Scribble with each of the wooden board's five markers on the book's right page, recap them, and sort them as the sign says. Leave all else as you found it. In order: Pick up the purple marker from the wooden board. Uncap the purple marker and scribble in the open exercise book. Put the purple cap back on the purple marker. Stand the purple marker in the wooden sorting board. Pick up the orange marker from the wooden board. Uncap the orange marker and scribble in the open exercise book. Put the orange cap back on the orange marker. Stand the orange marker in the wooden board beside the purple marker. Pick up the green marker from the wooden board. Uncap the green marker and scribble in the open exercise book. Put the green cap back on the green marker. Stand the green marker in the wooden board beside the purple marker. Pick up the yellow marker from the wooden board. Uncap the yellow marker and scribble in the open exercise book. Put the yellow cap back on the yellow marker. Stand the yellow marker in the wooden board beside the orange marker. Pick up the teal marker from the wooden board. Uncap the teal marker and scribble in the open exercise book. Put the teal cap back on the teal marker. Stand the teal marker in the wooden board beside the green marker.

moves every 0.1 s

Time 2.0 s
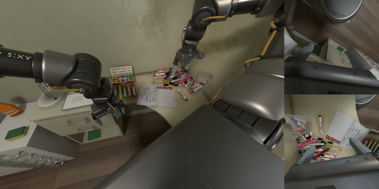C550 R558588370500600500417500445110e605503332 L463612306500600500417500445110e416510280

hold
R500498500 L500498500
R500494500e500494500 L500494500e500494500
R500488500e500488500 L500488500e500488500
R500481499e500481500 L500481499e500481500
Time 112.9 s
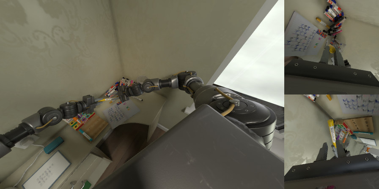C550 R442640361410544506522557421027e566592355 L425640355541557571520418553017e371583252

R482513474491511496500 L477502474491497519500
R482514474491511496500 L477502474491497519500
R482514474491512496500 L478501474491497519500
R482514473492512497500 L478501474491496518500
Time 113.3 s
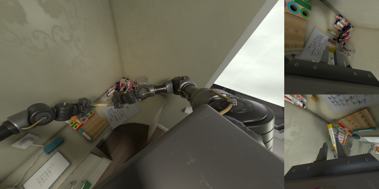C550 R435645351414549514512546412027e559599352 L416641344522573565537432564017e366573250

R482513474492512497500 L477500474491496519500
R483514475492511497500 L477500474491497519500e500474508
R483513474491511496500e472515489 L478500474491497519500
R483514473491511496500e471515488 L478500474491497519500
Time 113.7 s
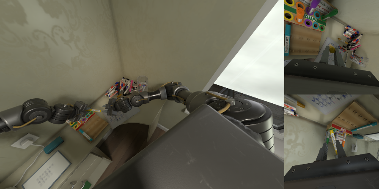C550 R428650341419555520500535406027e549606347 L407641334500582557548450572017e366563252

R482513473491512496500e470515485 L478500473491496519500
R483514474491512497500e471517482 L477500473491496519500
R482513474491512497500 L477499473491496519500
R483514474492511497500 L477499473491497519500
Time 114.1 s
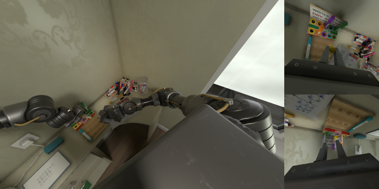C550 R421656331425561526486523404027e538613341 L398641324476585547555472579017e369556257

R483514473492511496500 L477498474491497519500e518483522
R483514473492511496500 L476499475490496519500e522484526
R483514473491512496500 L470501482492496518500e518490521
R483514473491512497500 L462508493493496516500
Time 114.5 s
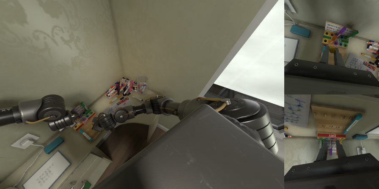C550 R415661321433568529472513405027e526619331 L387641316454581537556494583017e375551265

R484512475492511497500 L457513506496498512500
R486511478493509497500 L459516515499499507500
R489509483494507498500 L466514517
R493506488496505498500 L478510514
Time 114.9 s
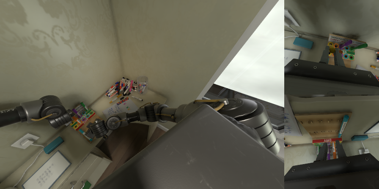C550 R410665313438573530462506408027e518624321 L373646321446577534555501584017e375555264

R496502494498503499500 L489505509501500500500
R499500498
hold
hold
hold
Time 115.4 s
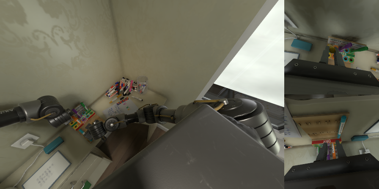C550 R409666312439574531460505408027e516624319 L371647322446577535555500584017e374556263

L500500500
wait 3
L501504500
L501508500
L501509500
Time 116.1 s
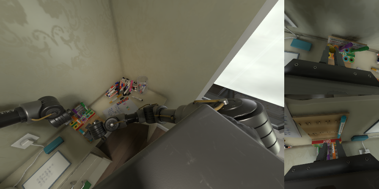C550 R409666312439573531460505408027e516624319 L371648322446577535554500584017e374557263

L501508500
L502505499
L502503498
L501501499499500499500
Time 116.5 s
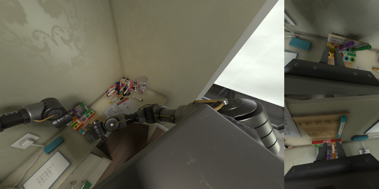C550 R409666312439573531460505408027e516624319 L372651322446577535555500584017e374559263

L499501501498500496500
L495501503495500492500
L491501506492500488500
L488502508491500486500
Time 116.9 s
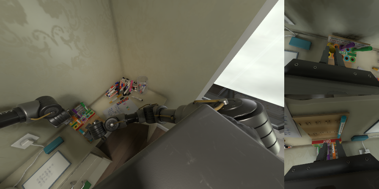C550 R409666312439573531460505408027e516624319 L370651323452582531554500584017e373558262

R500500499 L487503508491500486500
R498502496499502500500 L488503508492501487500
R494505490498505500500 L490504507493501489500
R489509482497509500500 L493507505495500492500
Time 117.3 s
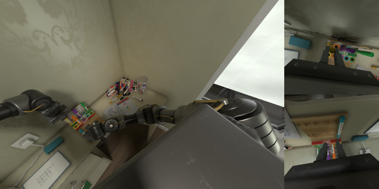C550 R408666310440574531457504410027e514624317 L365652327468592521555500583017e372557261

R485511476496511499500 L495511503
R486510479496510499500 L498511501499500498500
R490507484497507500500 L499510500
R496504493498504500500
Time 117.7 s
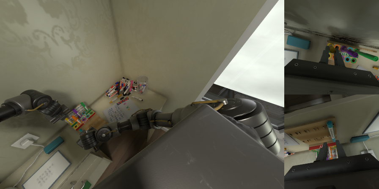C550 R403670303445576535446500416027e507624310 L364657328472594519555500584017e374560263

hold
hold
hold
R500499499
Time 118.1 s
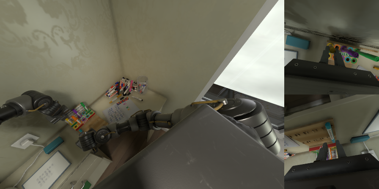C550 R403671302446576535445499416027e506625309 L364657327472594519555500584017e374561263

hold
hold
R500500500
hold
R498503501 L500500500500500500510
